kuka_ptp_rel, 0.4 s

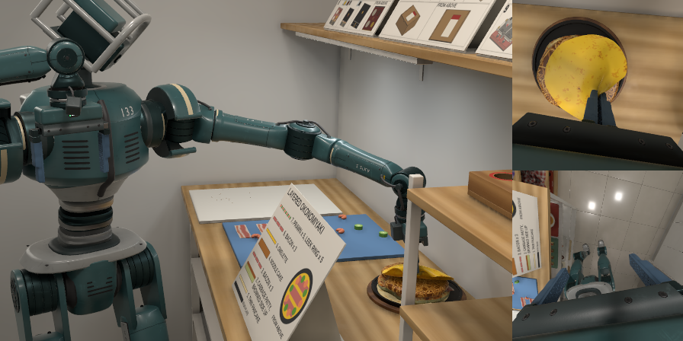R joints 127 43 -92 118 -55 97 -103, 323 -141 398, 0 0 -100, 0 -100 0, 110. L joints 71 59 -79 48 -99 75 -134, 514 586 96, 6 10 -99, 83 -55 -1, 3. Torso joints 486. Base. Camera 1489 -547 711, -79 56 -25, 57 82 0

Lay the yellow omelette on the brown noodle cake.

L: PTP_REL {A1 -0.76, A2 1.60, A3 0.01, A4 1.99, A5 0.23, A6 -0.50, A7 0.43}
L: GRIP(43.1)
